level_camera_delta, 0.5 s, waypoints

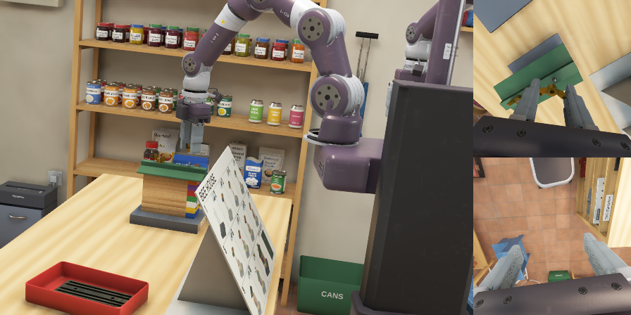R 505 254 1747, 0 100 0, -100 0 1, 94. L -85 389 1675, 0 100 1, 61 0 -79, 38. Base. Camera 611, 2 24 97, 99 -10 0

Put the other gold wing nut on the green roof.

R500500501 L497509498500500500492 B500500500
